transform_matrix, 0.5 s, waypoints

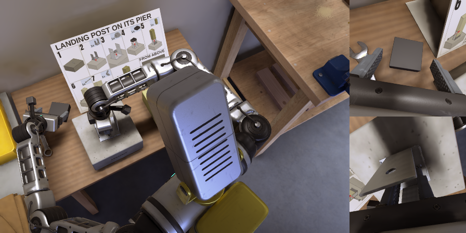R 442 30 868, -1 0 -100, -89 45 0, 28. L 636 132 829, 44 -55 -71, -78 -62 0, 89. Base. Camera -3 219 1914, 26 -35 -90, -69 -72 7
right matrix: -0.455 -0.890 -0.007 0.442 -0.890 0.455 -0.004 0.030 0.007 0.005 -1.000 0.868; gripper: 0.028
left matrix: 0.442 -0.782 0.439 0.636 -0.554 -0.623 -0.552 0.132 0.705 0.001 -0.709 0.829; gripper: 0.089
base: 0.000 0.000 0.000

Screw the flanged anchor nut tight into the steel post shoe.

right matrix: -0.450 -0.893 -0.009 0.442 -0.893 0.450 -0.003 0.030 0.007 0.007 -1.000 0.868; gripper: 0.017
